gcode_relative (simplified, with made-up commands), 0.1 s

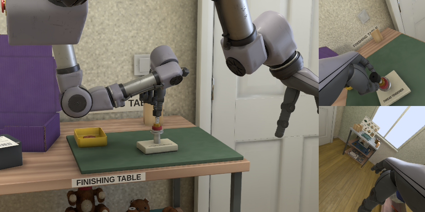R 487 -386 271, 0 0 -100, 100 0 0, 96, tips 15 -12 123, 26 105 124, 5 106 125, -16 106 122, -40 102 103. L 390 388 155, -1 2 -100, 8 -100 -2, 14, tips 15 -26 125, 22 -67 126, 5 -44 74, -11 -40 66, -27 -37 59. Base. Camera -78 -1260 524, 27 94 -20, 96 -28 0

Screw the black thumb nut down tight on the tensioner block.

T2 G91 G1 X0.4 Y0.4 Z-0.1 A0.0 B0.0 C-8.6 S0.0
T2 M100 (thumb) 0.4 -4.3 -0.9
T2 M100 (index) -0.5 4.3 -1.3
T2 M100 (middle) 0.0 0.0 -1.8
T2 M100 (ring) 0.3 0.1 -1.4
T2 M100 (little) 0.2 -0.3 -1.4
